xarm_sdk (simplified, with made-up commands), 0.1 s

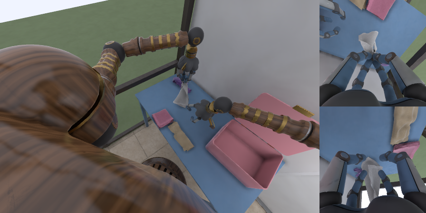R 566 63 958, 19 35 -92, -17 93 32, 59, tips 0 -40 179, 40 0 179, 0 39 179, -40 0 178. L 676 237 1103, 0 0 -100, -75 66 0, 7, tips 0 13 179, 17 0 180, 2 -13 179, -14 -2 180. Base. Head 35 58. Camera 95 41 1684, 43 30 -85, 57 -82 0
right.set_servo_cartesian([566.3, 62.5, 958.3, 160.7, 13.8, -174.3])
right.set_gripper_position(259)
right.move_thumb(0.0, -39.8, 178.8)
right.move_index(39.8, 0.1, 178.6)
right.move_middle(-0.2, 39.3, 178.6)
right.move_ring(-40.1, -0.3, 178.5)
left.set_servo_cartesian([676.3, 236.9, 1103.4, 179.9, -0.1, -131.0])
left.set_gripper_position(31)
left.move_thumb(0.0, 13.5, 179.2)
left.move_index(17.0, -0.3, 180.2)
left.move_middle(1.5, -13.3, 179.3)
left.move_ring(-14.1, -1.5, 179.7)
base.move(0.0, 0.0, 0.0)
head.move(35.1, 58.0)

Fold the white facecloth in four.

right.set_servo_cartesian([570.0, 75.8, 957.4, 155.4, 17.7, -173.8])
right.move_thumb(0.0, -39.9, 178.8)
right.move_index(39.9, 0.1, 178.5)
right.move_middle(-0.2, 39.4, 178.5)
right.move_ring(-40.2, -0.3, 178.4)
left.set_servo_cartesian([680.1, 244.6, 1104.4, 179.9, -0.2, -135.5])
left.set_gripper_position(0)
left.move_thumb(0.0, 4.3, 174.2)
left.move_index(1.4, -0.1, 171.7)
left.move_middle(0.0, -0.9, 172.2)
left.move_ring(0.2, -0.4, 171.8)
base.move(0.2, 0.0, 0.0)
head.move(35.0, 58.0)
